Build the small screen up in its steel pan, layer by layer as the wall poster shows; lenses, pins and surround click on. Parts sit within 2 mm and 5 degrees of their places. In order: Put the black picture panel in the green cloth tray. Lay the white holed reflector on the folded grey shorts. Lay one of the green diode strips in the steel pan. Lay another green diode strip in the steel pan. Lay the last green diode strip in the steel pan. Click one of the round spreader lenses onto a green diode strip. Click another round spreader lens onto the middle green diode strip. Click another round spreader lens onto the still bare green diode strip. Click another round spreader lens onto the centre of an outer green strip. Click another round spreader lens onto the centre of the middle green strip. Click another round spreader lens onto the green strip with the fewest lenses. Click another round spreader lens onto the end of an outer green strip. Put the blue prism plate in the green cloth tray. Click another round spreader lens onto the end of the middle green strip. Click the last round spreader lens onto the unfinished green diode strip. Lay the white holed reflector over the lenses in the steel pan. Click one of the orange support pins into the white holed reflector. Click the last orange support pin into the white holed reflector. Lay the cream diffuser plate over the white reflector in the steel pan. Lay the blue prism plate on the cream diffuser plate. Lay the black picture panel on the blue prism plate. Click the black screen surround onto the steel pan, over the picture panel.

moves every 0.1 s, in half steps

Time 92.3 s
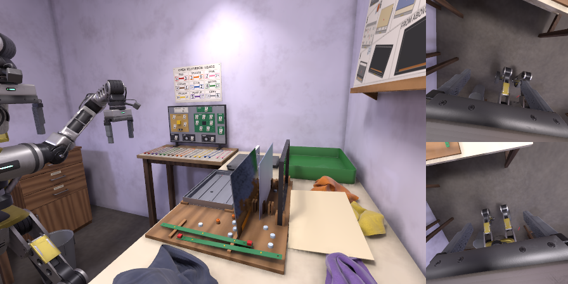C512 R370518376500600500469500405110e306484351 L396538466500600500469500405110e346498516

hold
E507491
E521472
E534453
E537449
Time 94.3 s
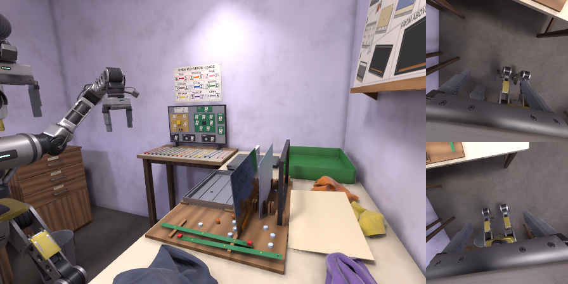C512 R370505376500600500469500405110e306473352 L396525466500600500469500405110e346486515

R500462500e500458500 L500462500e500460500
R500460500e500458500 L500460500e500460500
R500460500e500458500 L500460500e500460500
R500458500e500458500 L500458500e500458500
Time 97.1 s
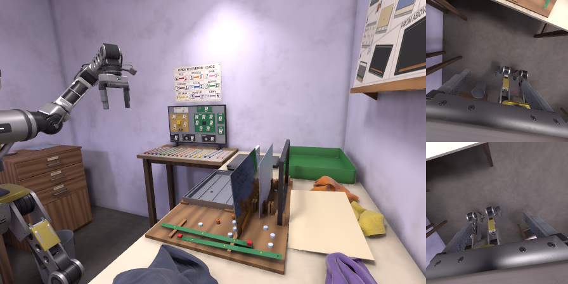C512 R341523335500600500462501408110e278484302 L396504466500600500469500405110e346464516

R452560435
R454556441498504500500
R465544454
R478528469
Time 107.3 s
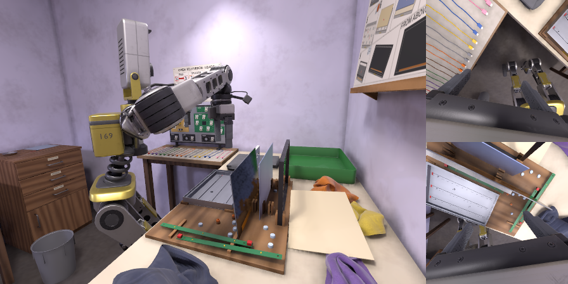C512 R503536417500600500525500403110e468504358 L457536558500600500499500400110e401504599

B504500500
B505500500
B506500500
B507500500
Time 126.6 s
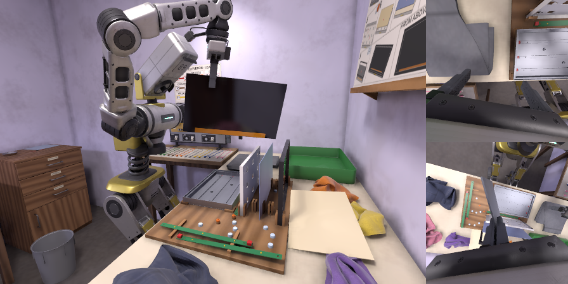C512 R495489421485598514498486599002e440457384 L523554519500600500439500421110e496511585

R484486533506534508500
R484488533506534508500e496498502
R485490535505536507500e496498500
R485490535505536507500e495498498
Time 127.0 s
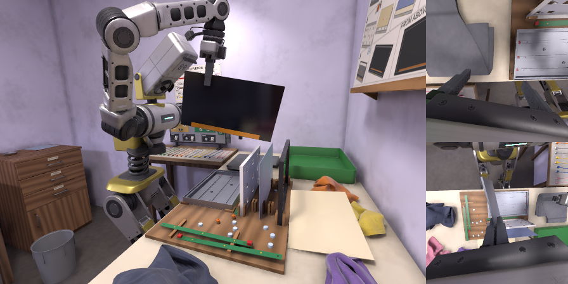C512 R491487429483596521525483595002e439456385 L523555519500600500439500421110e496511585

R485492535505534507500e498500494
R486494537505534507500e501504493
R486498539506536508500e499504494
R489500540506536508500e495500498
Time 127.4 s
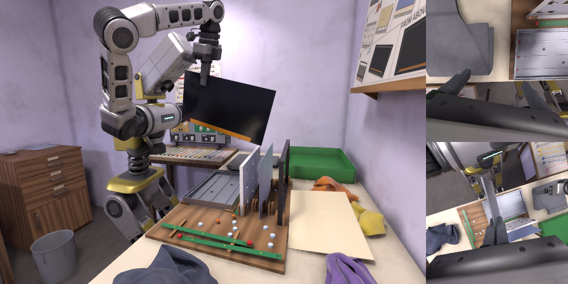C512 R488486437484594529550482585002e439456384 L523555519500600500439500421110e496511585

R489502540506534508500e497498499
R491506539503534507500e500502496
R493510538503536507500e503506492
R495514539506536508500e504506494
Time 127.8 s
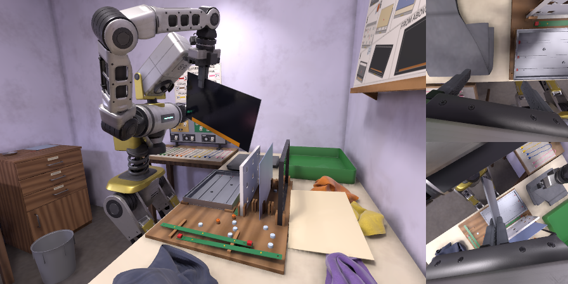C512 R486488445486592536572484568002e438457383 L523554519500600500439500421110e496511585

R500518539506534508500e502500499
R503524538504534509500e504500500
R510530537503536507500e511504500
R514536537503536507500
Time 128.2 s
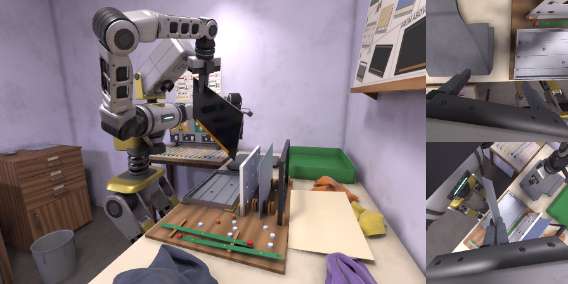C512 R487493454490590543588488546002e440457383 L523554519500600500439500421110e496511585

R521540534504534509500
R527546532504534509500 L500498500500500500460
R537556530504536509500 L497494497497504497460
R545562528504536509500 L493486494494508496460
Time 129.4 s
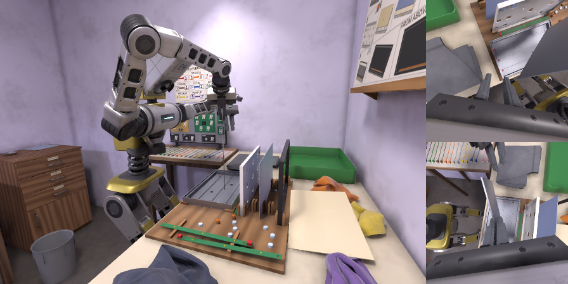C512 R505519466503586550600499496002e451458390 L516538512509595470416491447026e487510592

R500498500 L481460478478526490500
L481462476476526491500
L480462474476526491500
R499498498498500501500 L480462474476524491500
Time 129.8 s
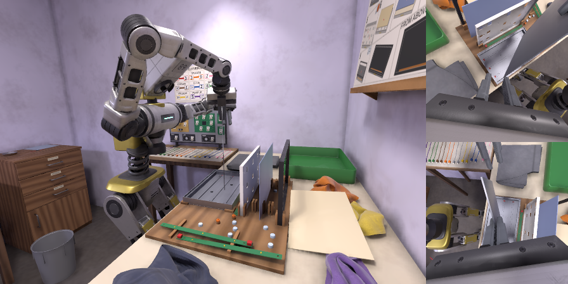C512 R505519466502587550600500496002e451458391 L512530507508588453406490466026e483511594

L481462471478524490500
R500498500 L481462471478526490500
L484464468476526491500
L487466466476524491500
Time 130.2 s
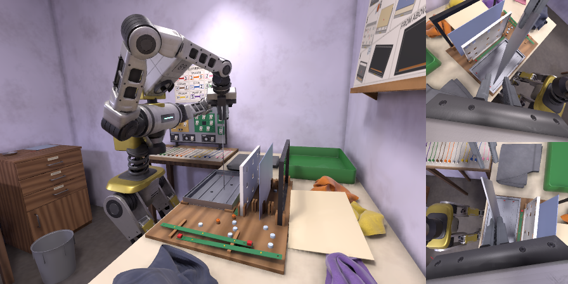C512 R505519466502587549600500496002e451458391 L508521501504578438401494486026e482511595

L491466465478524490500
L493468464479522492500
L498478470484516494500
L500486480489512496500e505490496
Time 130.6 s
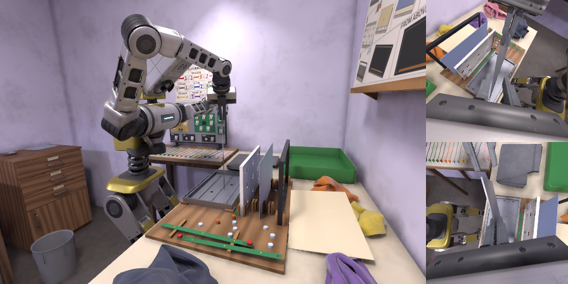C512 R505519466502587549600500496002e451458391 L506515493498569427400499502026e484511593

Le500494500
hold
hold
hold
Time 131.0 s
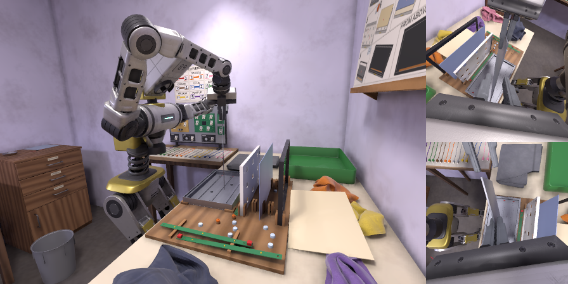C512 R505519466502587549600500496002e451458391 L507514492497567426400500504026e484510593

L498504496
L497508493
L497516488
L498522481498500501500
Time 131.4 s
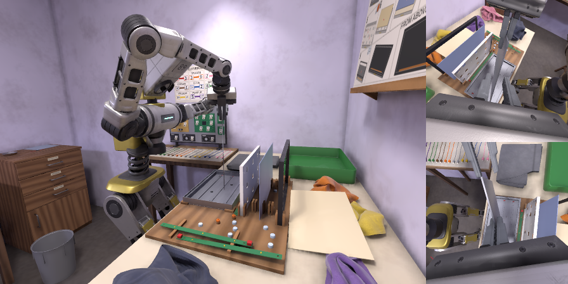C512 R505519466502587549600500496002e451458391 L506517490497567426400500504026e485510593

L498526475
L497526473
L498524475
L499520477
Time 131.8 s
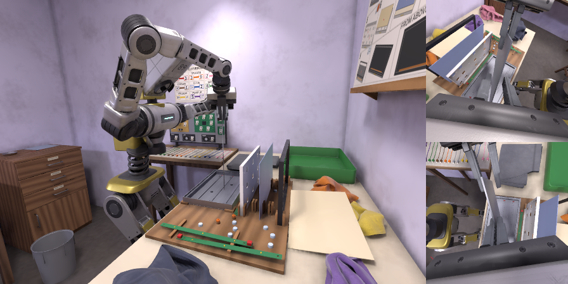C512 R505519466502587549600500496002e451458391 L506522485496566425400500504026e488510591

L500514485
L500508491
L498504496
hold
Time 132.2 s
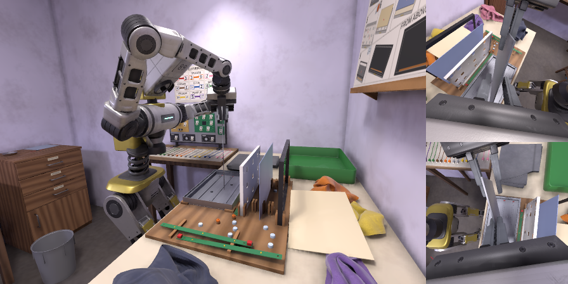C512 R505519466502587549600500496002e451458391 L506524483496566425400499504026e489510590

hold
L500500500500500500474
hold
hold
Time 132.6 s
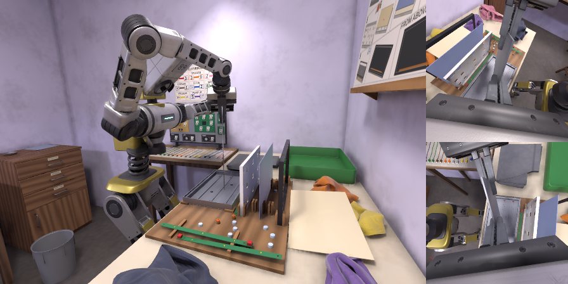C512 R505519466502587549600500495002e451458391 L505524483496566425400500505002e489510590

hold
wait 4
R498500501500500500524
R500500500
hold
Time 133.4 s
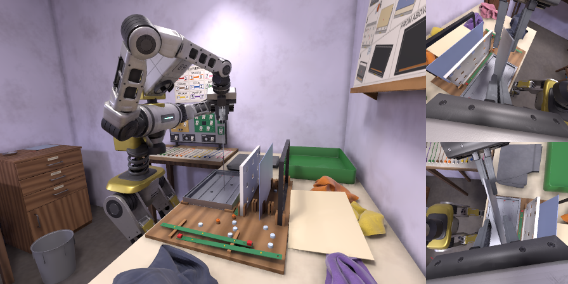C512 R505519466502587550600500495026e451458391 L506524483496568426400499504002e490510590

hold
hold
L500496500
R499496498
R499486492
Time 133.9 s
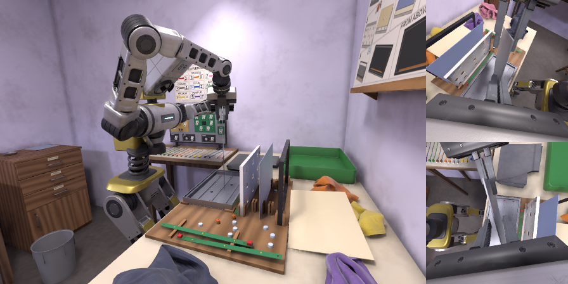C512 R505519466502587549600500495026e451458391 L506524483496567426400499504002e490510590

R499472483
R500458474
R494458461498502501500
R488470446497506503500e470504467
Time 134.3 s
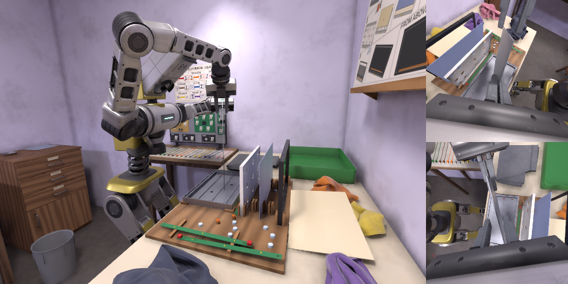C512 R504511459502587549600501494026e447458388 L506524483496567426400499504002e490510590

R479492431493510505500e468514453
R472518416489514505500e467526438
R467536410487516506500e464536433
R467548410487516506500e465542435
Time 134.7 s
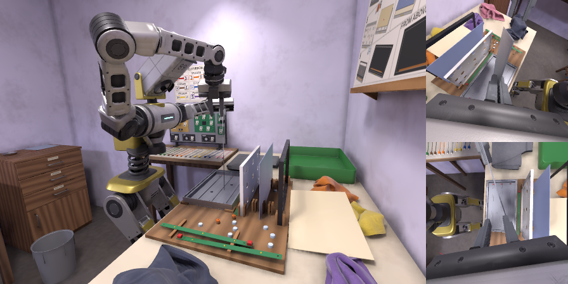C512 R498515441504591542599504484026e440463375 L506524483496567426400499504002e490510590

R468554411485516506500e467548438
R469558413485516506500
R476546434489514505500
R486522469 Le502510499
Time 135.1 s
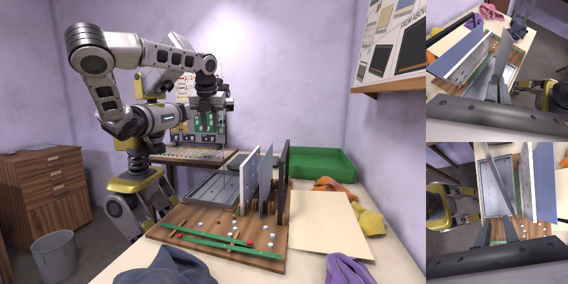C512 R492526425505594534596505473026e432471364 L506524483496567426400499504002e490510590

Le507522497
Le507524497
Le511524495
Le512526493
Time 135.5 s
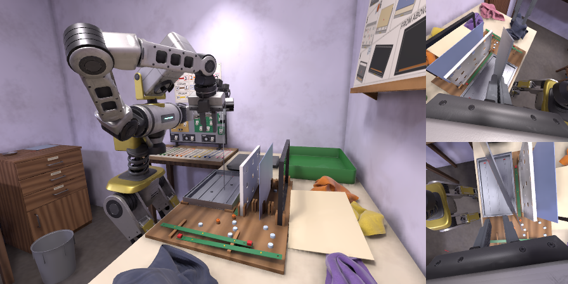C512 R492526425504594534596505473026e431472364 L506524483496567426400499504002e492514589

Re499500498 Le513534490
Le516546487
Le513538485
Le511532486
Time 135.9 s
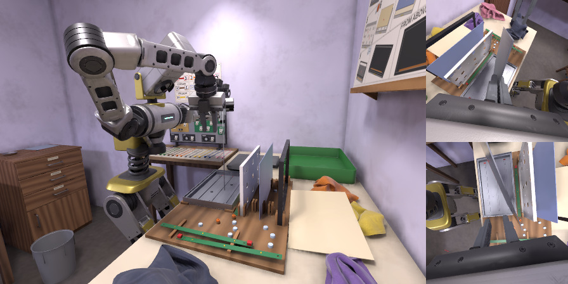C512 R492526425505594534596505473026e432472364 L506524483497567426400499504002e495521586

Le514540483
Le516544478
Le516542476
Le516544471
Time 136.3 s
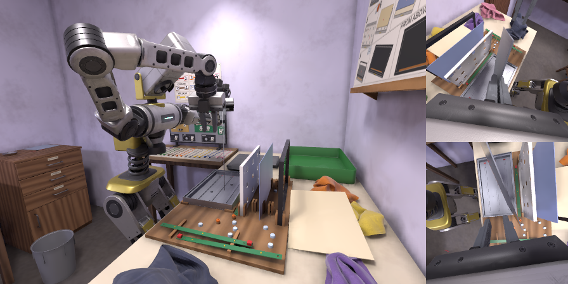C512 R492526425505594534596505473026e432472364 L506524483497567426400499504002e499530581

R497506493498502501500 Le515546469
R488530462493508503500e488528477 L501494502494498502500e506538480
R477552432487514506500e474550461 L503488507490492507500e491524500
R469564418485518506500e467562455 L505482515486484513500e473514523
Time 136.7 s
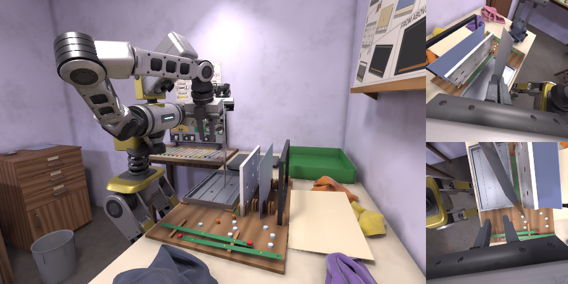C512 R489533416504596528594506466026e429477360 L506523484497564423400496500002e500537577

R468564416483520505500e465566459 L508478523483480516500e459506537
R469566418481520506500e465564465 L509476526479478518500
R470566417481520506500e466566471 L511474526478476519500
R470566417481520506500e463568475 L511474526478476519500
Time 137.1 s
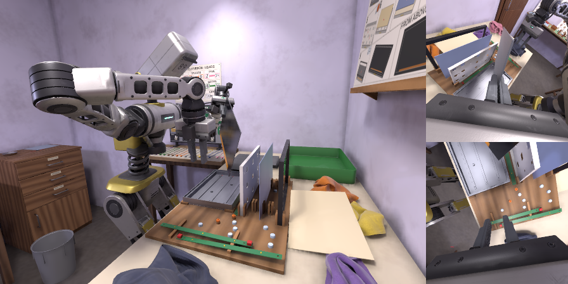C512 R483547398503599515587504452026e421491352 L508518490503553415403482485002e491538586

R470564417481520506500e463570479 L511476526478476520500
R470562421481518506500e465568485 L513478525478476520500
R473556427483516505500 L515480524478476519500e466532506
R480542443488510503500 L517482525478476519500
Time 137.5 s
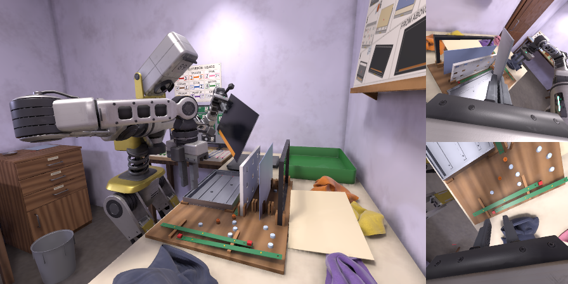C512 R477560382501600503580501441026e413505348 L511514496513541410411465472002e482542589

R487526464492506501500 L518484527478478520500
R493512483 L524486529478478520500
L526488530478478520500
L528490529478476520500
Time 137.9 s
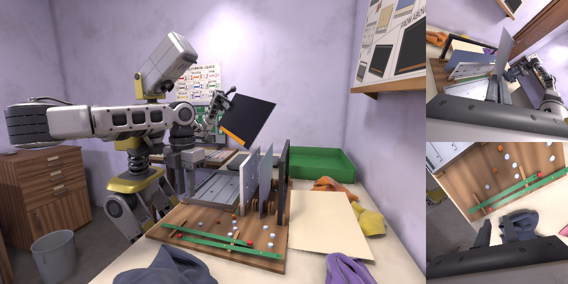C512 R475562379500600500579500439026e410508348 L516511502523531408424447463002e477550588

L534494529476476521500
L540498531476478521500
L545502533478478520500
L552506534480478520500
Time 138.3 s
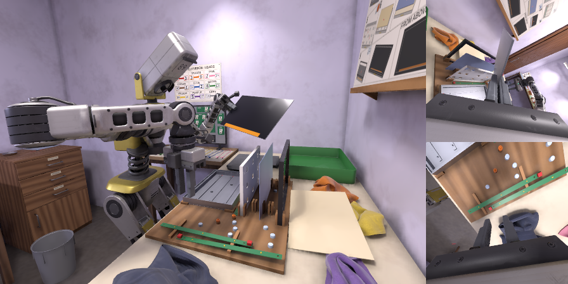C512 R475562379500600500579500439026e410508348 L525512509535522409441430460002e473557586

L557512536480476520500
L564518537478476520500
L569524538479476522500
L572532536481478521500
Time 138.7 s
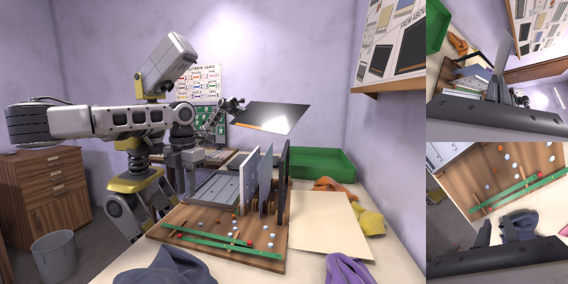C512 R475562379500600500579500439026e410508348 L540516517547518414461416462002e470560584

L575538537483478521500
L575544537483476521500
L576550534483474521500
R500500500 L574556531483476521500
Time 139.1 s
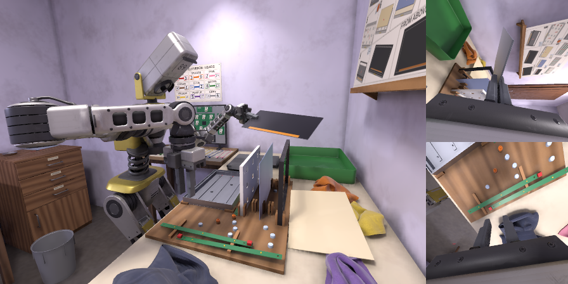C512 R475562379500600500579500439026e410508348 L556527525560517422483407466002e469563583

L571560528483476521500
L566564526483476521500
L562568523483476521500
L558570518485476520500
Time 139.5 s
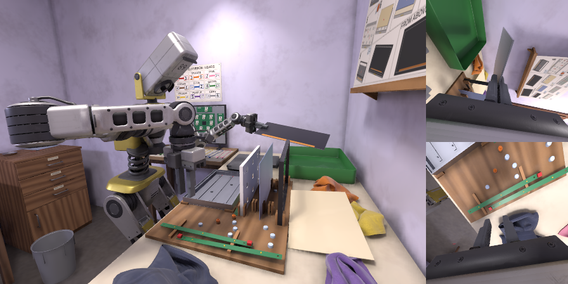C512 R475562379500600500579500439026e410508348 L571542530570521432505403476002e470565581

L552572514485474520500
L543572509486476519500
L535566506487480516500
L526548504490484511500
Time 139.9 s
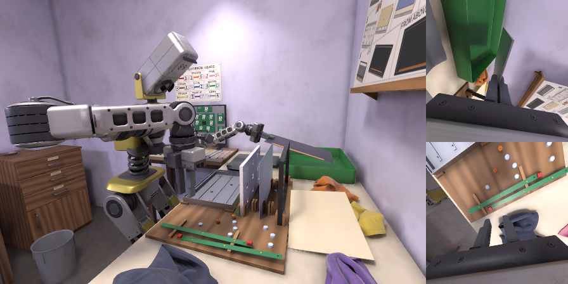C512 R475562379500600500579500439026e410508348 L580557533578527443523404486002e471569577

L516528502492490506500
L506510499
L502500499497500499500
L500496500498500496500
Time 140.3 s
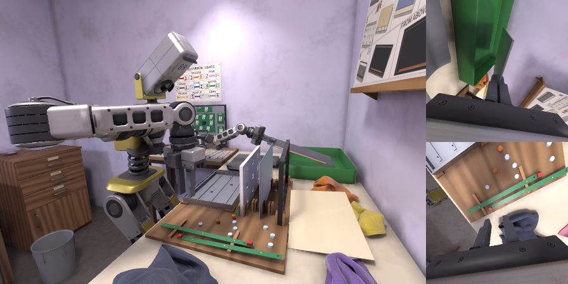C512 R475562379500600500579500439026e410508348 L581560533578528445527404489002e471570575

hold
L499496498498500494500
L499496498
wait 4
L498496501
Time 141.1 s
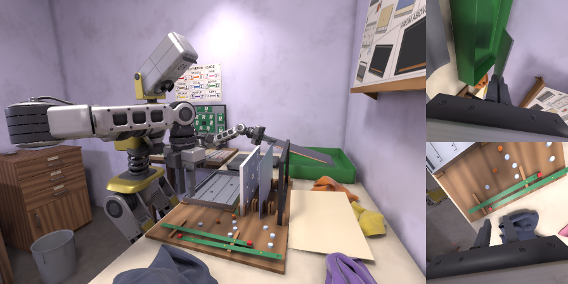C512 R475562379500600500579500439026e410508348 L581560533579527445526404489002e471570575

hold
hold
L499496498
Le498486516
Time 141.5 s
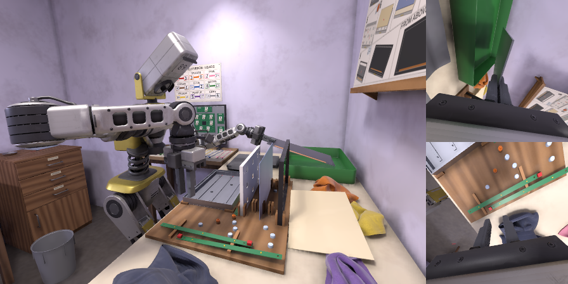C512 R475562379500600500579500439026e410508348 L581560533579527445526404489002e471570575

Le496466537
Le497454547
L500498500e498450546
Le501446543
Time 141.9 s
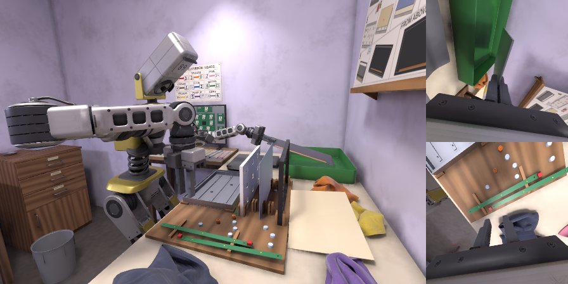C512 R475562379500600500579500439026e410508348 L581560532579527445525404489002e471561584

Le503444538
Le504444533
hold
hold
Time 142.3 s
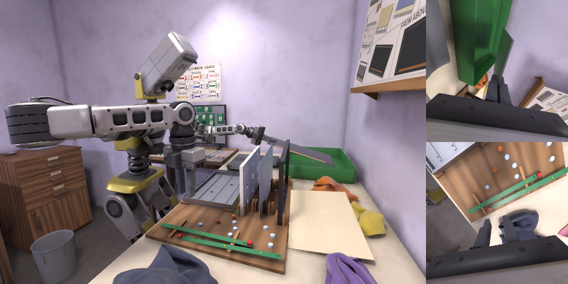C512 R475562379500600500579500439026e410508348 L581560533579527445526404489002e471550591

hold
L500496500
hold
hold
L499502498
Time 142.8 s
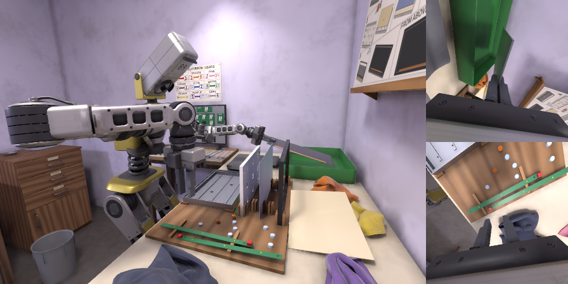C512 R475562379500600500579500439026e410508348 L581560533579527445526404489002e471550591

L498508496498498496500
L499522494
L499532492500500496500
L499542492
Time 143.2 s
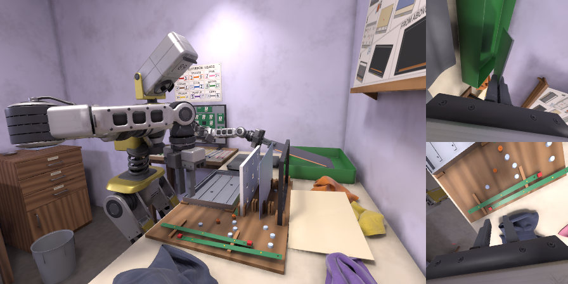C512 R475562379500600500579500439026e410508348 L581566532579527445525404489002e471553589

L498546496
L499546498e495518489
L499540498e496516491
L500528500e495518489
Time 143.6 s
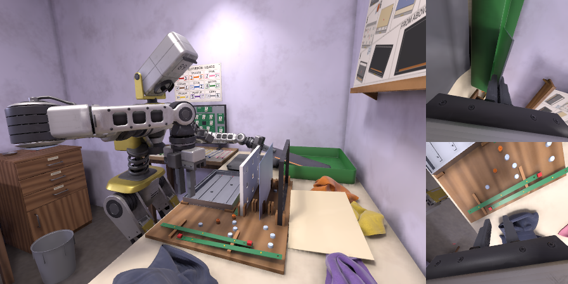C512 R475562379500600500579500439026e410508348 L581576531579527445525404489002e470557587

L499520498e495520489
L499510498e496514491
L499506498e498510494
Le498504496
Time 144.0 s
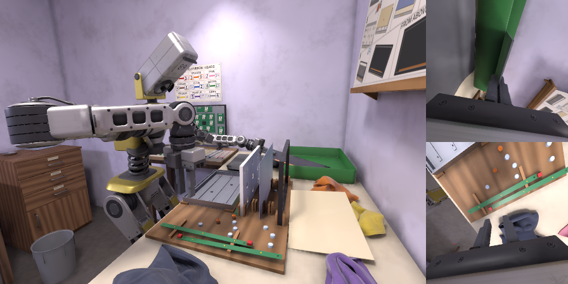C512 R475562379500600500579500439026e410508348 L581578531580526445524403489002e469560585

Le499502498
Le500500500
Le500500500
L500500500e500500500
L500500500503500501500e500500500
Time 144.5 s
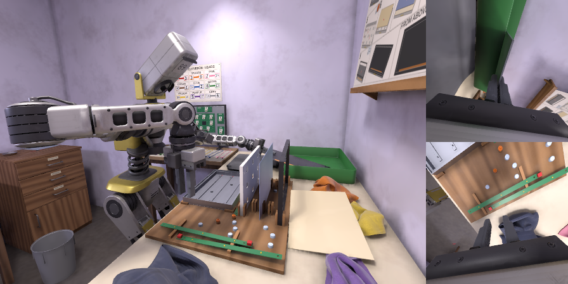C512 R475562379500600500579500439026e410508348 L581578531580526445524403490002e469560585

L500500500500500500524e500500500
hold
hold
hold
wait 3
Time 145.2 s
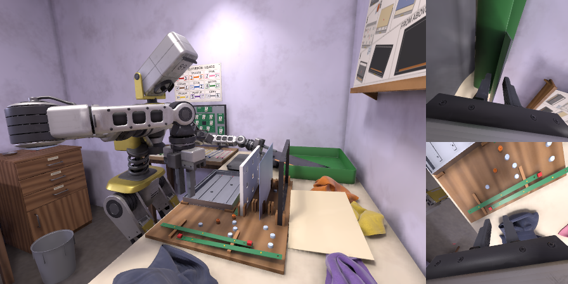C512 R475562379500600500579500439026e410508348 L581578531580526445524403489026e469560585

L493498505
L483494512501500502500
L469490520
L458486529
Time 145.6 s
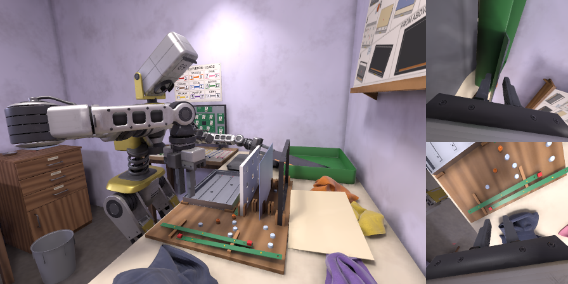C512 R475562379500600500579500439026e410508348 L578577534580526445525404489026e466557588

L459488526
L468490521
L483494512
hold
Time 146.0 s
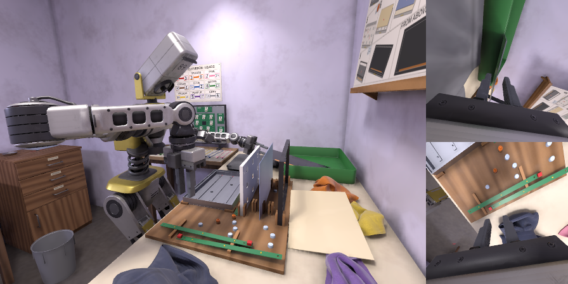C512 R475562379500600500579500439026e410508348 L571575538579527445525404489026e459555591

L500498500
hold
hold
L499500498
L499500494
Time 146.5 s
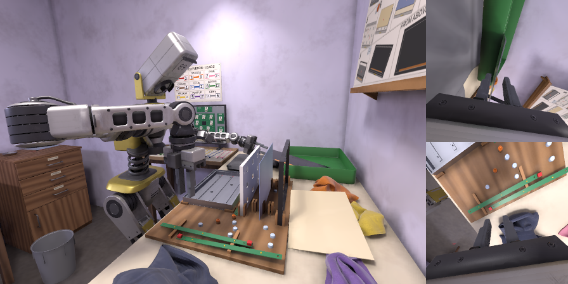C512 R475562379500600500579500439026e410508348 L571575538579527445525404489026e459555591

L501498487502504499500
L499494478502508499500
L499492472502510499500
L499490463502512499500
